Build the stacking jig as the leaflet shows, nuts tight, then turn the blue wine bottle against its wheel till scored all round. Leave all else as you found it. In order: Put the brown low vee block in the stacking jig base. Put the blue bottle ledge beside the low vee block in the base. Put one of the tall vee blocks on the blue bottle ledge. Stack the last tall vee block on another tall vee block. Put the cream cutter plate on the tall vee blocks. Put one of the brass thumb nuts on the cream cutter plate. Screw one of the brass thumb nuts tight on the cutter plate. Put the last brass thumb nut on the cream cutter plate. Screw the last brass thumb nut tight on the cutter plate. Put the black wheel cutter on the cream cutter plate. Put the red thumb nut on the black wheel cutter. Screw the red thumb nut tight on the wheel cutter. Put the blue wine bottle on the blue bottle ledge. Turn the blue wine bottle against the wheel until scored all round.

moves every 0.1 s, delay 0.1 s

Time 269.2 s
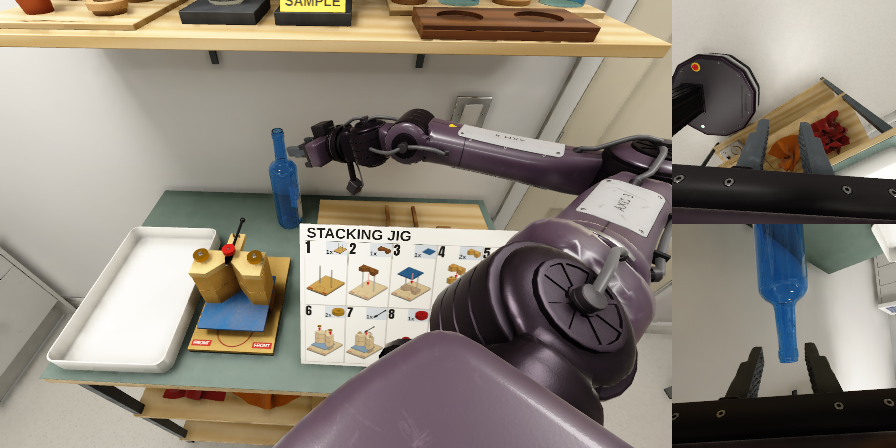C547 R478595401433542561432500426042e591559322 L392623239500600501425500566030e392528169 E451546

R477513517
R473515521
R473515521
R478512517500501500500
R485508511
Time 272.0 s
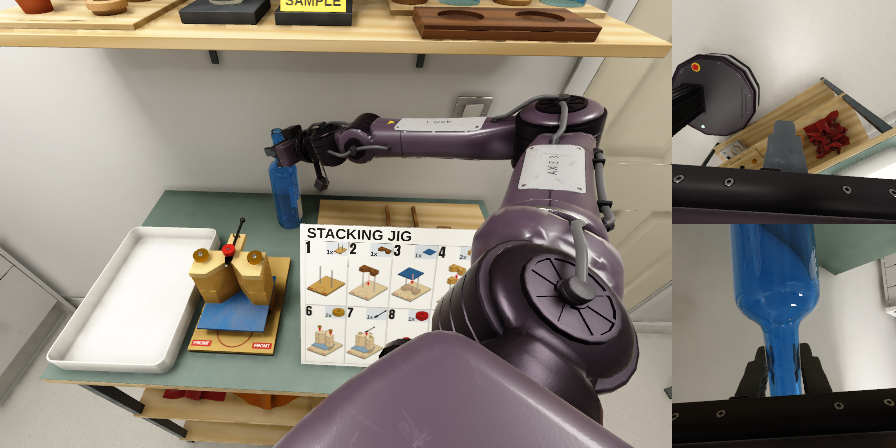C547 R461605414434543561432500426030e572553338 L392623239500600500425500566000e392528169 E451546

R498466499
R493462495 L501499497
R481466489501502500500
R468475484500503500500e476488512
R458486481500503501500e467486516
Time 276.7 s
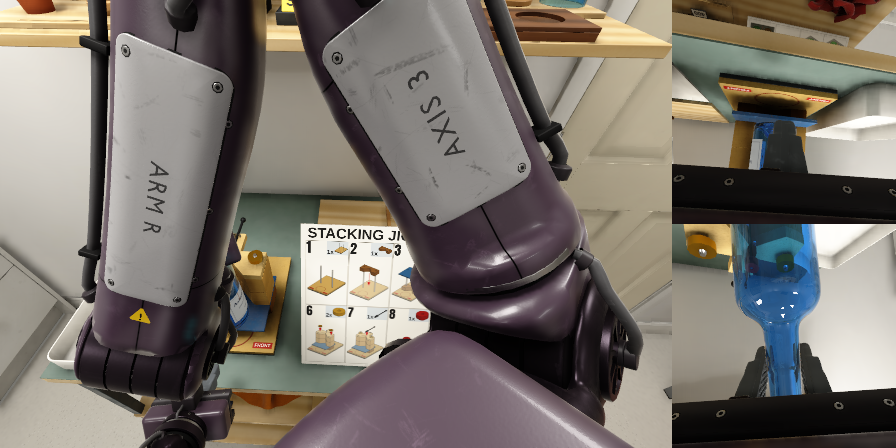C547 R442590333459543580411500454030e493493292 L445646297492558581400500491000e389574200 E451546

R503503505
R502502503
R502501501501500500500
hold
hold
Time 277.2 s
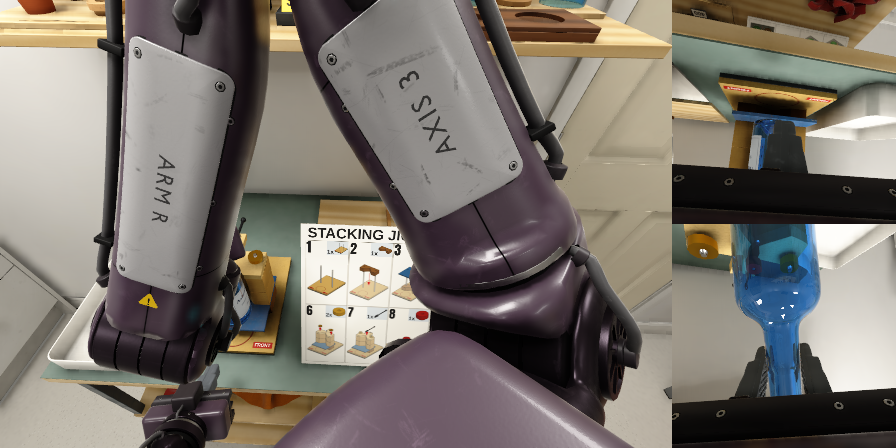C547 R442592335458542580411499454030e493493294 L445646298492558581400500491000e389574200 E451546

hold
R502502501500500500526
hold
hold
hold
hold
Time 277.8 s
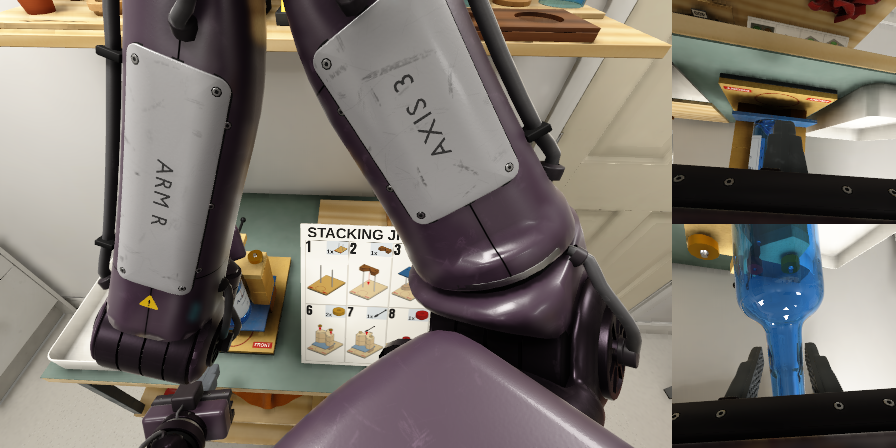C547 R442592336458542580411500454049e492494294 L445646298493558581400500491000e389574200 E451546

hold
hold
hold
R502501500493501496500 L501500502
R503502498481501490500 L501500507
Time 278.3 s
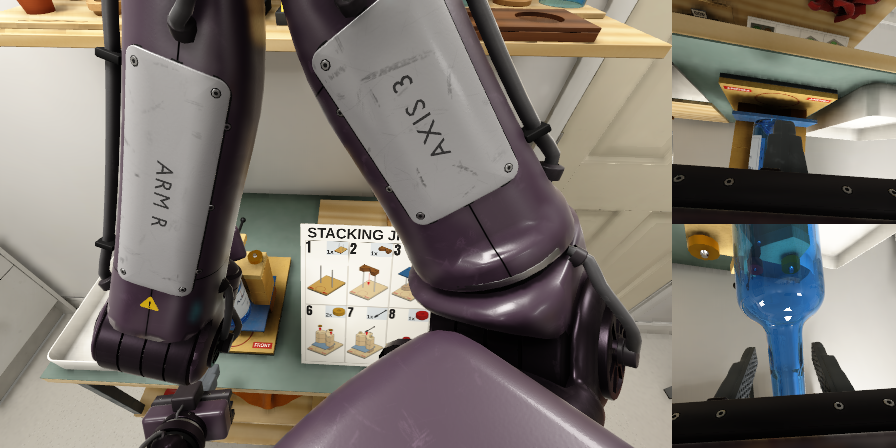C547 R443592335458542580411500454056e492494293 L445646297492558581400500491000e389574200 E451546

R504502496472500486500 L503500514
R505502494468499485500e561507556 L504499521
R505502493467499484500e546528562 L503499525
R504504492466499483500e526540558 L502500526
R504506492466504484500e507536540 L501500523
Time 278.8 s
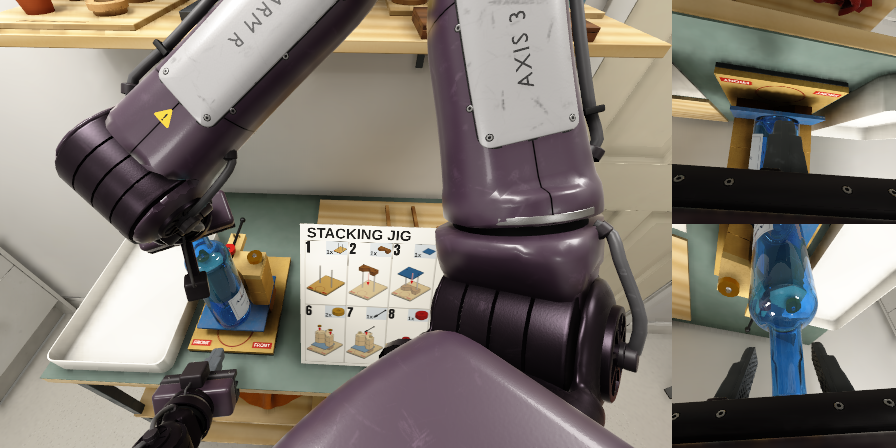C547 R444594333475584549411500454056e520495319 L445646306492557581400500491000e390576205 E451546

R505507491466513486500e492526522 L500500518
R504505490471525489500e486519512 L500499513
R503501493484539495500e489512507 L501498510
R502500496495548499500e495506504 L502498508
R502499498500551500500e497506504 L502499506
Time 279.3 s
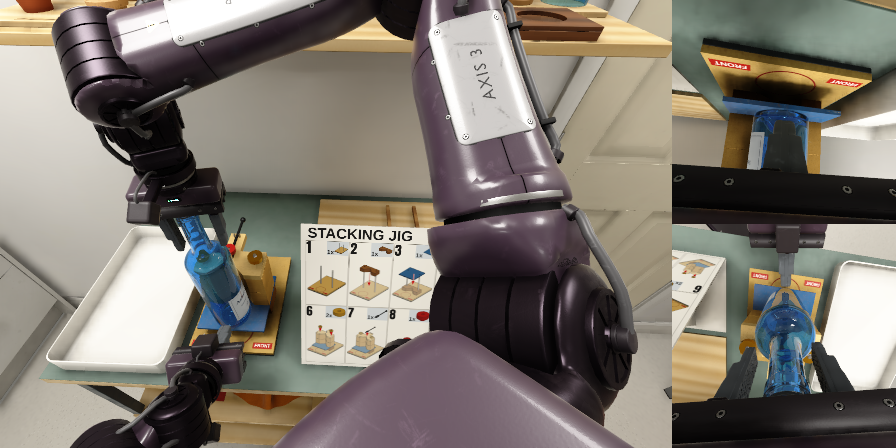C547 R446596329500600500400500491056e520508331 L446646316492558581400500491000e394578211 E451546

R501499498500551500500 L501499505
R500500499500551500500e496508505
R500501500500551500500e496500499
R500500501500552500500
R501499500500552500500e497502501 L499499503
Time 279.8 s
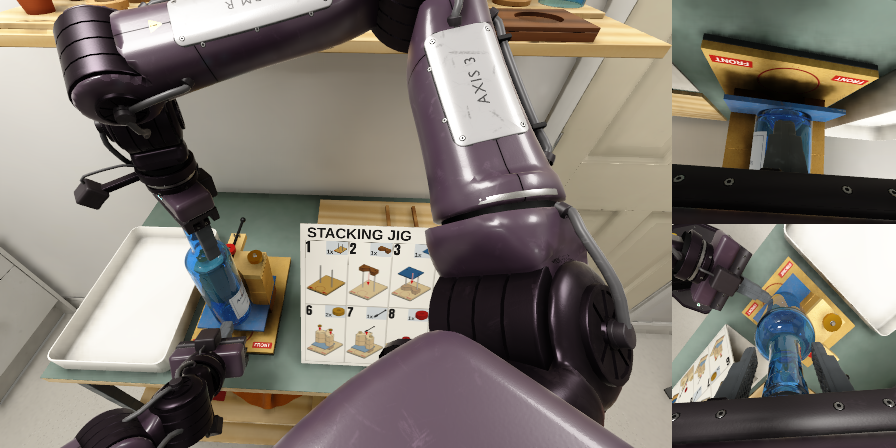C547 R446597329500600500436500577056e519511334 L446646318493558581400500491000e394578213 E451546

R501500500500551500500e497497497
R501500500500551500500
R501499499500552500500e497501500
R501500500500552500500e497498498
R501500500500551500500
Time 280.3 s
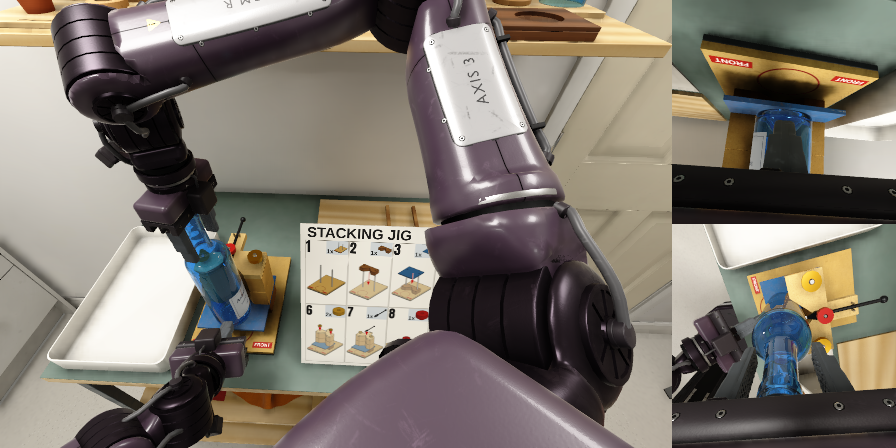C547 R446596329500600500529500596056e519511334 L446646318493558581400500491000e394578213 E451546

R501499500500543500500
R501500500500523500500
hold
hold
R501499500500500500460
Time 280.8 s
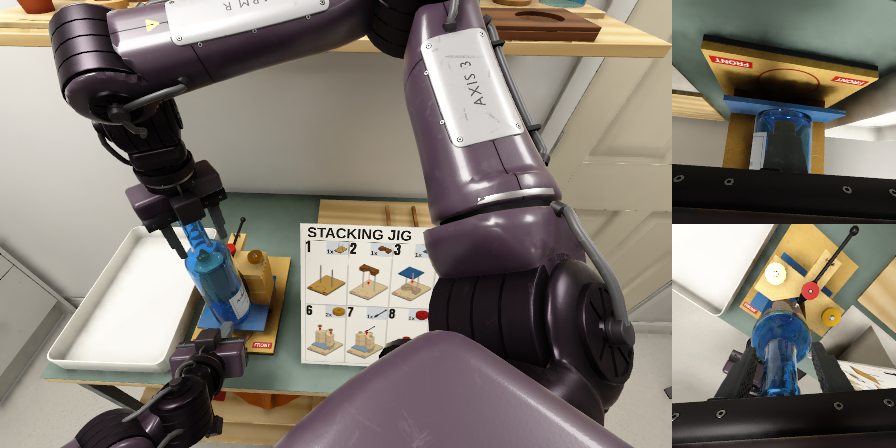C547 R446596329500600500578499563056e519513335 L446646318493558581400500491000e394578213 E451546

hold
R501500500
hold
hold
hold
hold
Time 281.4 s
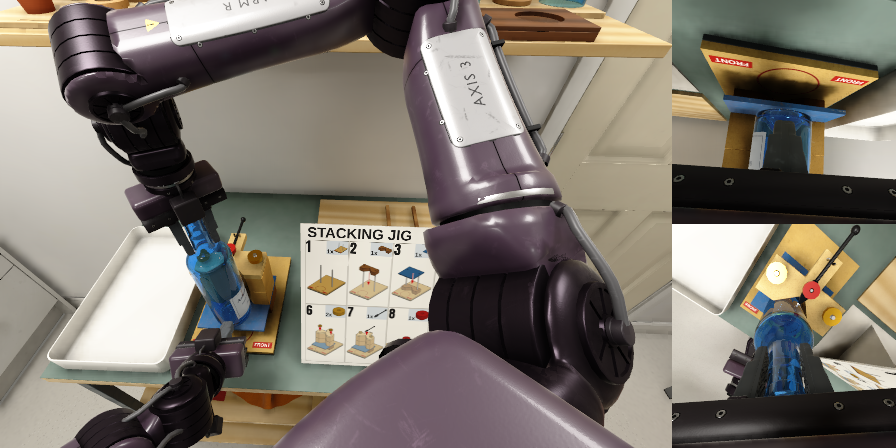C547 R446596329500600500578500563031e519513335 L446646318493558581400500491000e394578213 E451546

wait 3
R502500503
hold
R502501504
R502501504500500500500 L500499503
R502501504500498500500e498497498
R502501504500493500500
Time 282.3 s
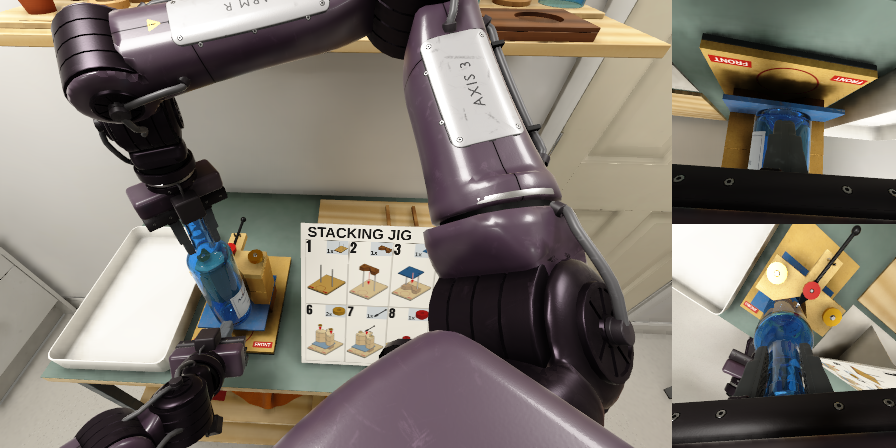C547 R446596330500600500577500564031e519513336 L446646319493558581400500491000e394578214 E451546

R502501504501487500500
R501501503501483500500
R501501503501480500500
R502501503501479500500
R502501502501480500500
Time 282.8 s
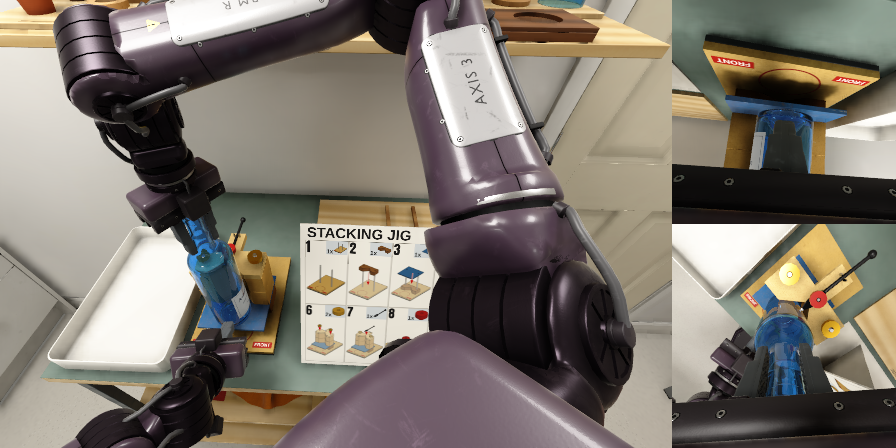C547 R445597330500600499557500582031e519512335 L447646318493558581400500491000e394578214 E451546

R502501502501480500500e497495495
R502501502501480499500
R502501503501480500500
R501501503500479500500
R501501503500479500500
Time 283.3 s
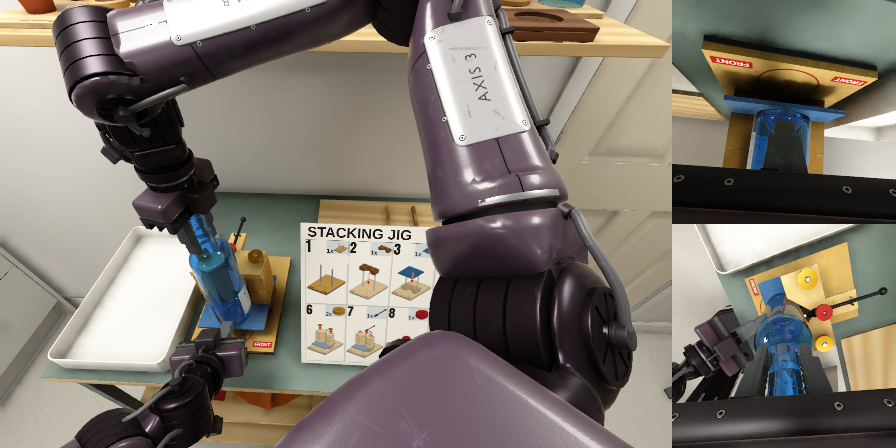C547 R446596330501600500523500597030e519510334 L446646318493558581400500491000e394578214 E451546

R501501503501480501500
R501501503501480501500e500495497
R502501504500480500500
R502501504501480500500
R503501504501480500500
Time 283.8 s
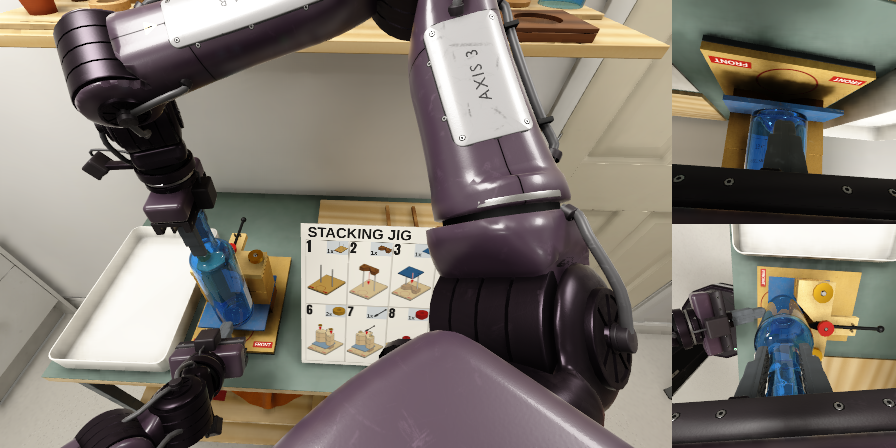C547 R445597330500600499486501599030e519508333 L446646318493558581400500491000e394578214 E451546

R503501505501480500500
R503501505501480500500
R503501505501480500500
R503501505501480500500e499501500
R502501506501479500500e498502501
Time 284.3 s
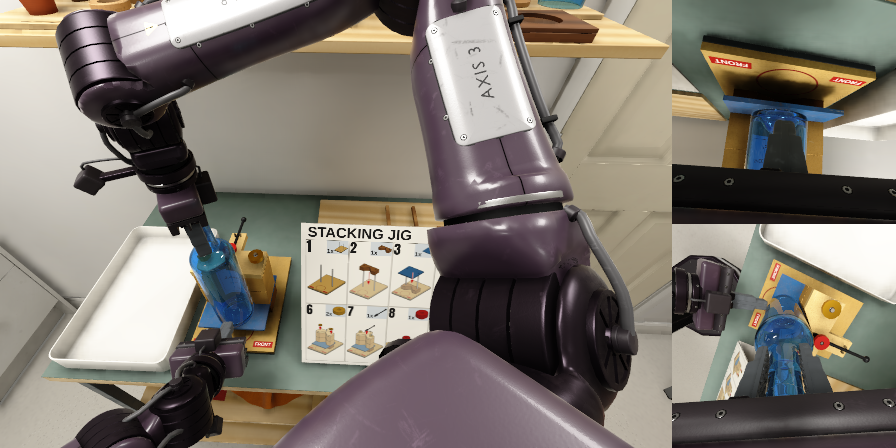C547 R445597330500600499452501588030e519507332 L446646319493558581400500491000e394578214 E451546

R502501506501479500500
R502501506502480500500
R502501506502480501500
R502501506502480501500
R502501507502480501500e499502501
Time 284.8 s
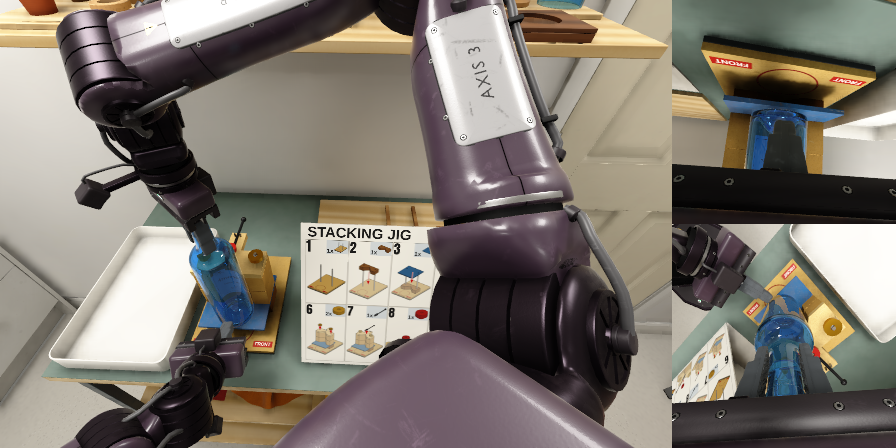C547 R445597330500600499423501564030e519507332 L446646319493558581400500491000e394578214 E451546

R502501507502480501500e499503502
R501501507502480501500
R501501506502479501500
R501501507502479501500
R501501507502480501500e499502501
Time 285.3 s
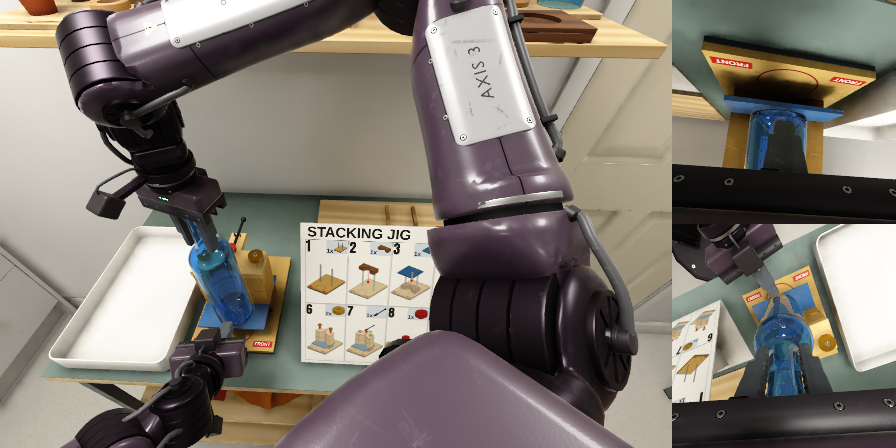C547 R446597330500600499405501531030e519507332 L446646319493558581400500491000e394578214 E451546

R501501507502480501500e499505503
R501501507502480501500
R501501507501480501500
R501501507501480501500
R501501507502480501500
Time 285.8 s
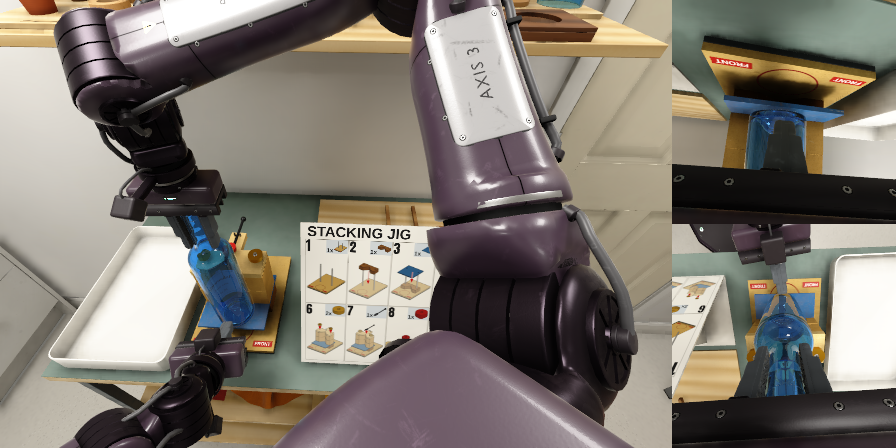C547 R446596330501600498400501495030e519507332 L446646319493558581400500491000e394578214 E451546

R501502507502480502500e500501501
R501502507502480502500e501504504
R500502507502480501500
R500502507501481501500
R500502507501487502500
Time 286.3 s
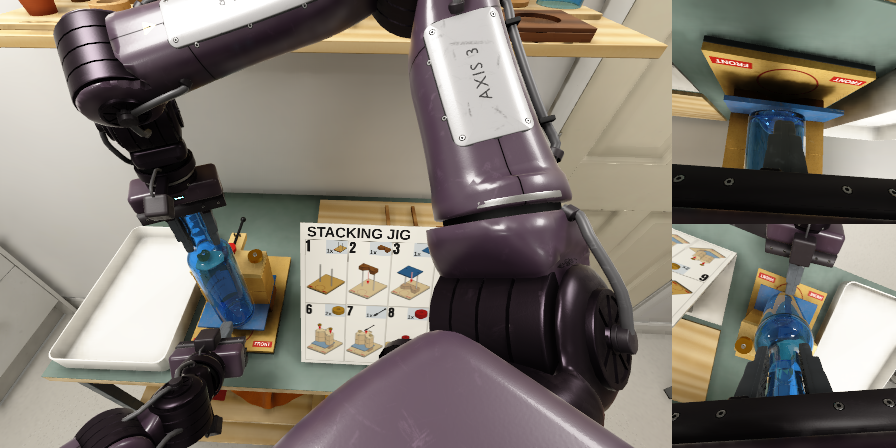C547 R446596330501600499409500459030e518507332 L446646319493558581400500491000e394578214 E451546

R501502506502494502500
hold
hold
R500502506501491501500
R500502505501483501500 L500499505
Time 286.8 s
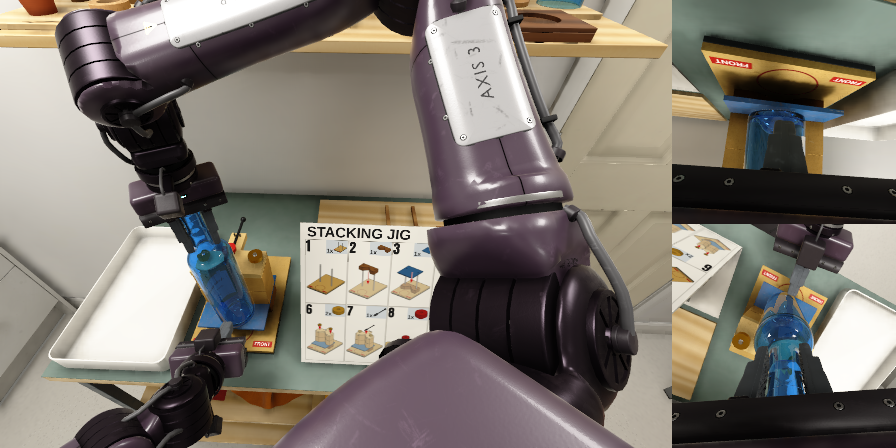C547 R446596330501600499413500451030e519507332 L446646319493558581400500491000e394578214 E451546

R500502505501481501500e500503502 L500499504
R500502505501481501500e500505504
R501502505501480501500
R501502505502480502500
R501502504502481502500
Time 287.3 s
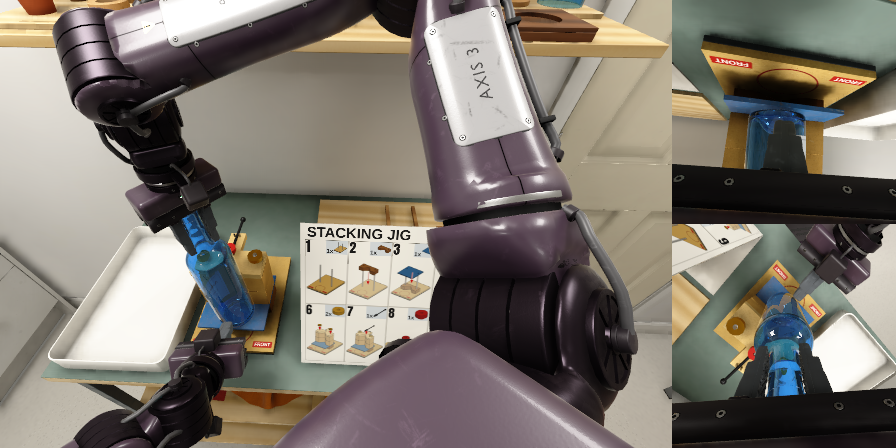C547 R446596330501600498436499423030e518507332 L446646318493558581400500491000e394578214 E451546

R500502505501481501500
R500502505501480500500
R501502504501480501500e499503503
R501502504502480501500e500504504
R501502504501481501500
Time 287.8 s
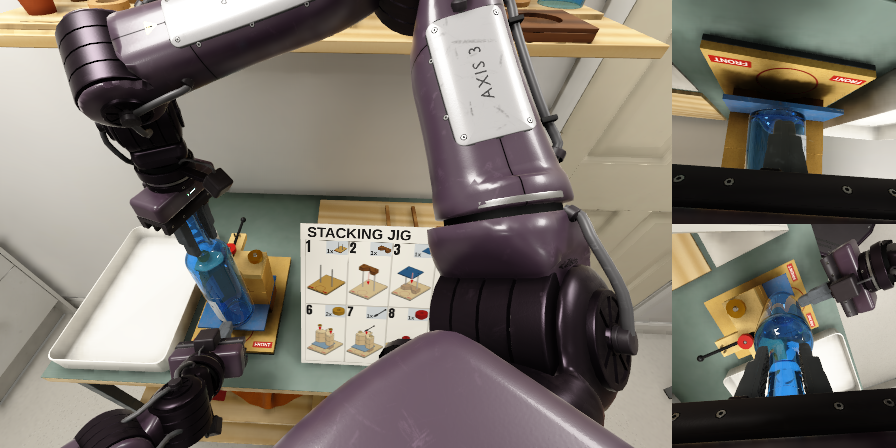C547 R446597330500600499467499405030e519507331 L446646318493558581400500491000e394578214 E451546

R501502504501481501500
R501501504501480500500
R501501504502480500500 L500500502
R501501503502481500500e498504502
R501501503502481500500
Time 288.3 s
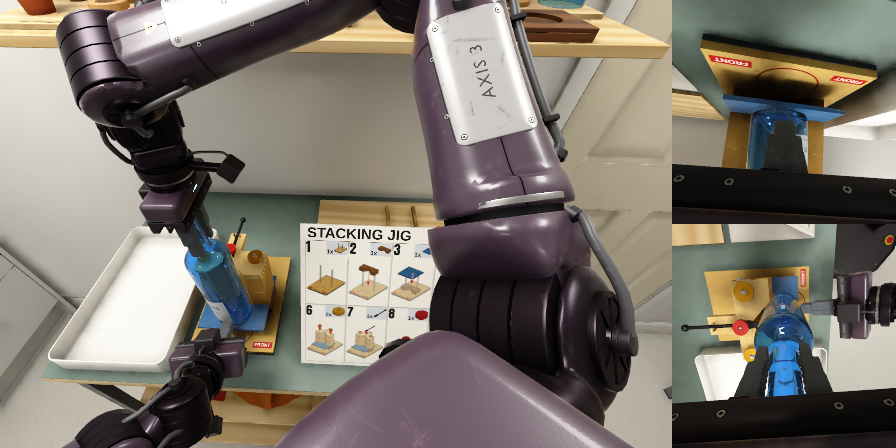C547 R446597330500600499503499400030e519506331 L446646318493558581400500491000e394578214 E451546

R501501503501481501500
R501501503501480501500
R501501503501480500500
R501501502501481500500
R500501502501481500500e497504503
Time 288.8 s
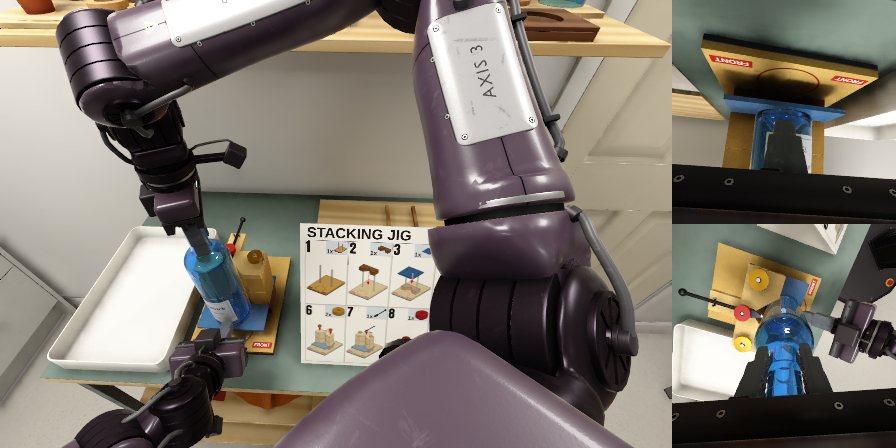C547 R446596330500600499538499408030e519506331 L446646318493558581400500491000e394578213 E451546

R500501502501480500500
R500501501500480500500
R501501501500480500500
R501501501501480500500
R501501501501481500500
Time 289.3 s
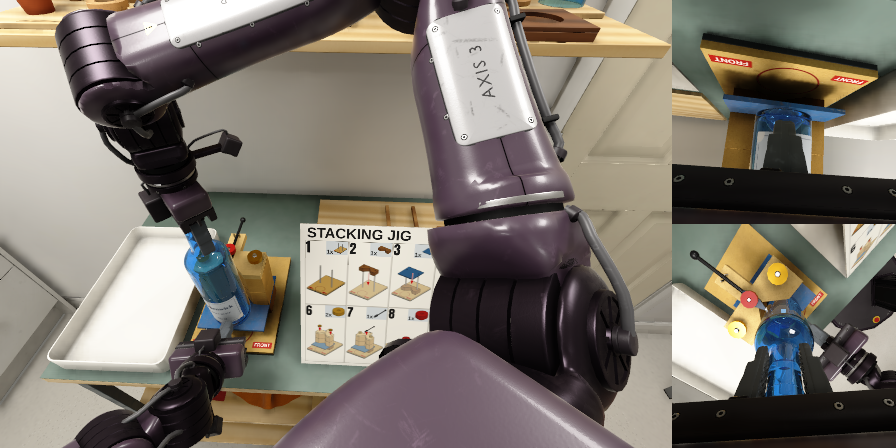C547 R446597330500600499569499427030e519506331 L446646318493558581400500491000e394578213 E451546

R501500501500481500500e497505503
R501500500500480500500
R501500500500480500500
R501500500500481500500
R501500500500482500500
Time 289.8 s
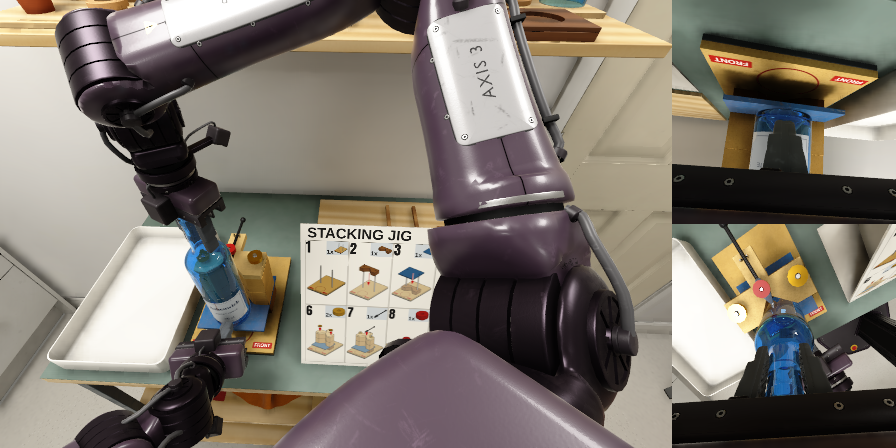C547 R446597330500600499590500457030e519506330 L446646318493558581400500491000e394578213 E451546

R502500499501489500500 L500499500
R503500498
R502500497500506500500 L500500498
R502501497500514499500 L500500497
R501501498500517499500
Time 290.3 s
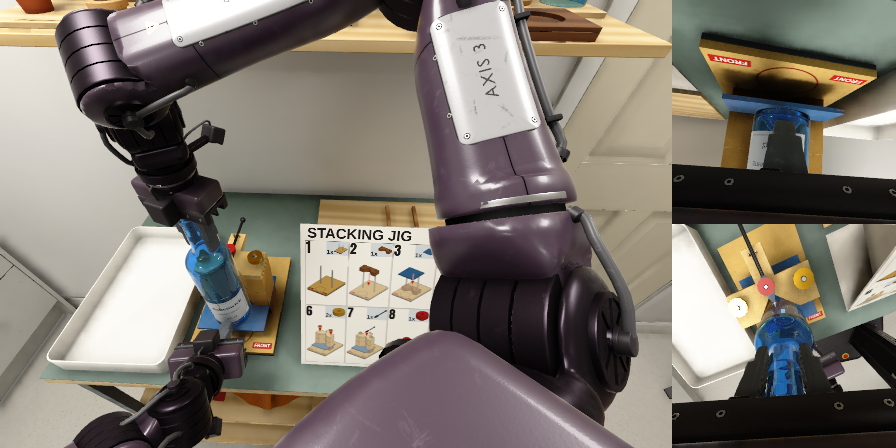C547 R446596329500600500593500462030e520506329 L446646317492558581400500491000e394578212 E451546

R500501498500516500500
R500501498500511501500
hold
hold
hold
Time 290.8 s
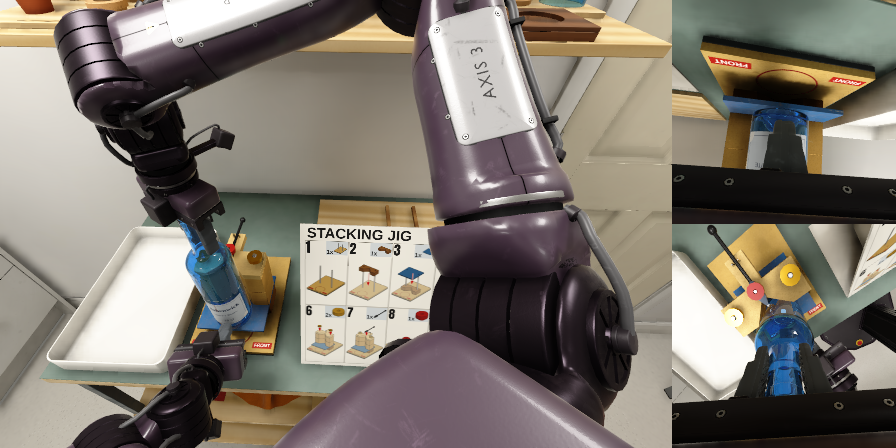C547 R446597329500600500584500446030e519507331 L446646317492558581400500491000e393578212 E451546

R499500500500501500526
hold
R500500499
hold
hold
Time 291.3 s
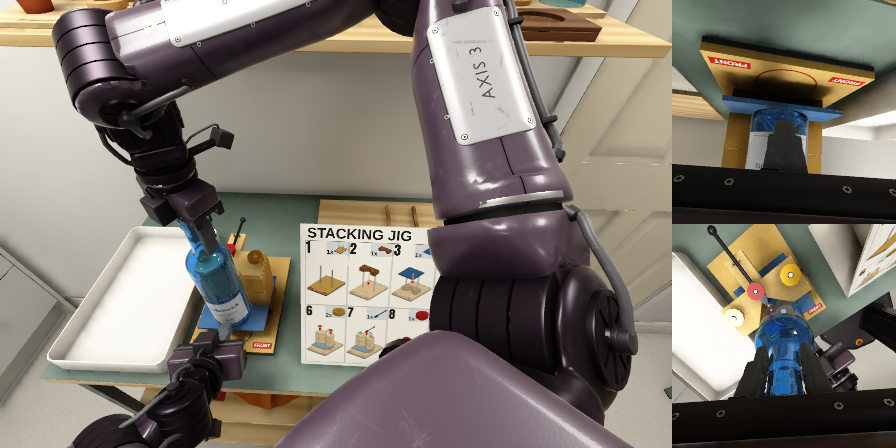C547 R446597329501600500584499445039e519507331 L446646317492558581400500491000e394578212 E451546

hold
hold
hold
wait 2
R500499499500512500500 L501499500
R500499499500533500500 L501499501
